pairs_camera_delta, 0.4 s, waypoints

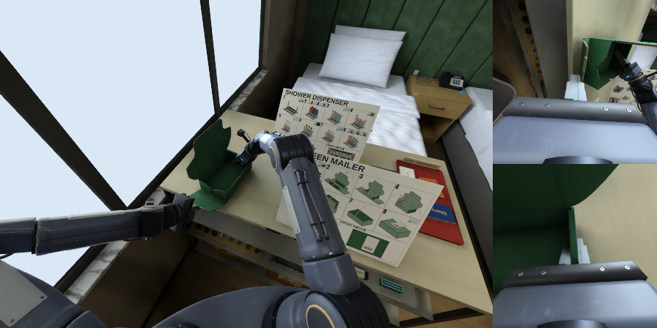R -51 -21 981, -57 31 76, 48 -63 61, 9. L -183 159 755, 34 3 94, 34 -94 -9, 0. Base. Head -12 47. Camera 728, 0 -68 -73

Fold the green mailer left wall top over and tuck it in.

R: position x=+1 y=+1 z=+0 rotation rx=+0.4 ry=+0.0 rz=+0.0 grip=-9 | L: position x=+22 y=-52 z=+2 rotation rx=-0.7 ry=-0.1 rz=+0.1 grip=+20 | base forward=+0 left=+0 turn_left=+0.0
